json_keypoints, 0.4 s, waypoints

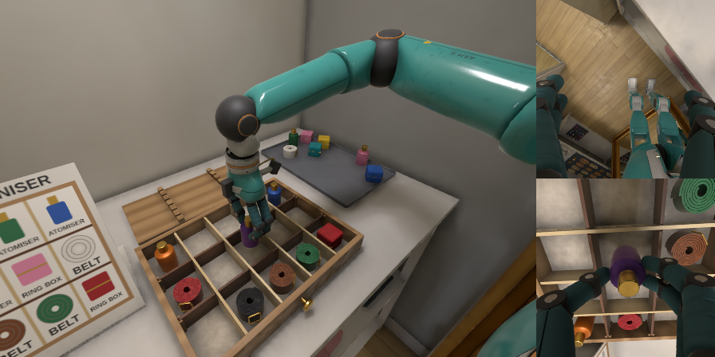R 448 -321 945, -1 1 -100, -77 63 1, 32, tips 0 -24 145, 12 24 147, -12 25 147. L 465 201 1062, 1 0 -100, 0 -100 0, 126, tips 0 75 145, 12 -74 147, -12 -74 147. Base. Camera 339 27 1323, 15 -80 -58, -98 -17 -2
{"right": {"points": [449.3, -322.5, 1064.6, 468.4, -337.6, 944.2, 428.2, -304.7, 944.9], "thumb": [0.0, -24.4, 145.1], "index": [11.5, 24.5, 146.7], "middle": [-11.5, 24.8, 146.7]}, "left": {"points": [464.0, 201.0, 1182.4, 465.2, 127.8, 1062.5, 465.1, 273.9, 1062.3], "thumb": [0.0, 75.1, 145.4], "index": [11.5, -74.1, 146.5], "middle": [-11.5, -74.1, 146.5]}, "base": [0.0, 0.0, 0.000]}

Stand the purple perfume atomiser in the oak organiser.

{"right": {"points": [449.8, -323.4, 1023.0, 462.8, -332.8, 902.7, 434.1, -309.3, 903.4], "thumb": [0.0, -13.6, 141.7], "index": [11.5, 16.6, 144.3], "middle": [-11.5, 16.8, 144.3]}, "left": {"points": [465.4, 200.7, 1182.3, 465.5, 127.6, 1062.3, 465.3, 273.7, 1062.2]}, "base": [-0.2, 0.1, 0.000]}
